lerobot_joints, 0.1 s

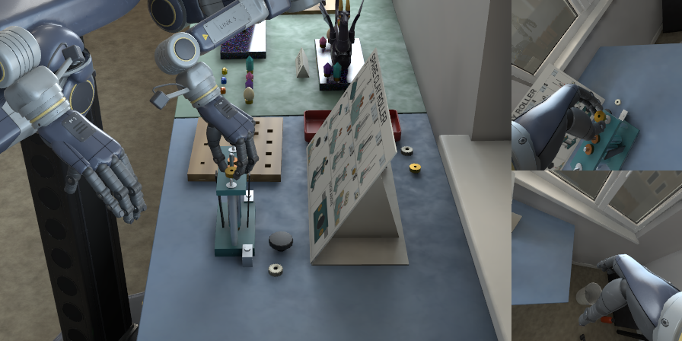R joints 93 93 -40 91 95 -103 1, 361 -471 386, 0 0 -100, 100 0 0, 96, tips 15 -12 123, 21 106 124, 4 106 125, -13 107 122, -28 104 102. L joints -6 108 -94 106 70 -92 108, 363 -95 201, 0 0 -100, -100 7 0, 18, tips 15 -30 124, 24 -63 125, 6 -63 125, -11 -43 56, -22 -42 51. Torso joints 547. Base. Camera 1014 -1256 1100, -38 73 -56, 90 44 -3
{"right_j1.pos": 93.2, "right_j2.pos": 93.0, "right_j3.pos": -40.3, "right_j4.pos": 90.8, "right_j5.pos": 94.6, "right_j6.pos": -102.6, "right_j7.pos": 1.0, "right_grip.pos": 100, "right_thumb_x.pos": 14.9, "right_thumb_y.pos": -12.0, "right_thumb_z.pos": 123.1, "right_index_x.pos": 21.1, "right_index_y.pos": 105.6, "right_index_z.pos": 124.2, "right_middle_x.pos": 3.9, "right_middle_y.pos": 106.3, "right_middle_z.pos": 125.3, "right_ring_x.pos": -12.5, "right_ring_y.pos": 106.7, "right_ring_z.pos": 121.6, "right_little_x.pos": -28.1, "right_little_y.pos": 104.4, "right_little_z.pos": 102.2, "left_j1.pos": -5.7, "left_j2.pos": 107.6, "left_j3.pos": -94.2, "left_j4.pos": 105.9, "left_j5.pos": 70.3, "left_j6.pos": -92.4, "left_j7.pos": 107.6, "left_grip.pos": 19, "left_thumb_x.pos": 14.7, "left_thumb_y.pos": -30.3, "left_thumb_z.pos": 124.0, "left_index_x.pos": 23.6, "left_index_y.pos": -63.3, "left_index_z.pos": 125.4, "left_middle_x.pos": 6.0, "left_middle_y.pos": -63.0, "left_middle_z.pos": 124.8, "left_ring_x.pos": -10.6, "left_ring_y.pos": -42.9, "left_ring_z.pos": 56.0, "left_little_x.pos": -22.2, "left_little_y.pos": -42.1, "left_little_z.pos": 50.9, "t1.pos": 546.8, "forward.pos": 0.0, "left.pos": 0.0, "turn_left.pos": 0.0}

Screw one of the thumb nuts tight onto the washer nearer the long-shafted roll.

{"right_j1.pos": 93.2, "right_j2.pos": 93.0, "right_j3.pos": -40.3, "right_j4.pos": 90.8, "right_j5.pos": 94.6, "right_j6.pos": -102.6, "right_j7.pos": 1.0, "right_grip.pos": 100, "right_thumb_x.pos": 14.9, "right_thumb_y.pos": -12.0, "right_thumb_z.pos": 123.1, "right_index_x.pos": 21.1, "right_index_y.pos": 105.6, "right_index_z.pos": 124.3, "right_middle_x.pos": 3.9, "right_middle_y.pos": 106.3, "right_middle_z.pos": 125.3, "right_ring_x.pos": -12.6, "right_ring_y.pos": 106.7, "right_ring_z.pos": 121.6, "right_little_x.pos": -28.2, "right_little_y.pos": 104.3, "right_little_z.pos": 102.2, "left_j1.pos": -5.7, "left_j2.pos": 107.6, "left_j3.pos": -94.2, "left_j4.pos": 105.9, "left_j5.pos": 70.2, "left_j6.pos": -92.3, "left_j7.pos": 107.6, "left_grip.pos": 3, "left_thumb_x.pos": 15.3, "left_thumb_y.pos": -46.5, "left_thumb_z.pos": 119.8, "left_index_x.pos": 22.1, "left_index_y.pos": -54.4, "left_index_z.pos": 122.6, "left_middle_x.pos": 5.9, "left_middle_y.pos": -56.2, "left_middle_z.pos": 121.9, "left_ring_x.pos": -10.8, "left_ring_y.pos": -43.1, "left_ring_z.pos": 56.0, "left_little_x.pos": -21.6, "left_little_y.pos": -41.4, "left_little_z.pos": 51.1, "t1.pos": 546.8, "forward.pos": 0.0, "left.pos": -0.1, "turn_left.pos": 0.0}
